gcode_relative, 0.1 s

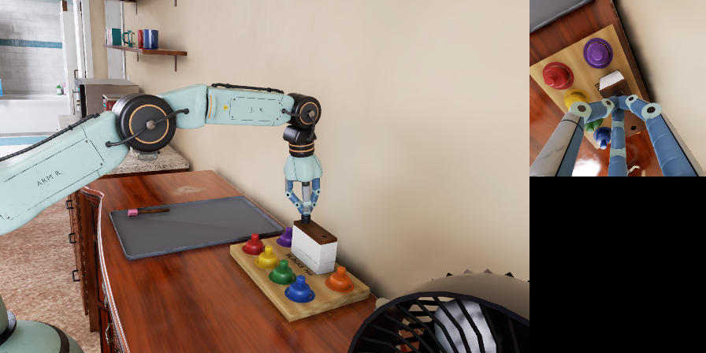R -386 -611 1109, -9 -15 -98, -100 -2 9, 0, tips 0 -5 145, 4 4 146, -5 3 145. Base. Camera -712 266 1480, 43 -85 -30, -88 -47 6

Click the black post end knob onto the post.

G91 G1 X0.1 Y0.2 Z4.9 A0.0 B0.0 C0.0 S56.7
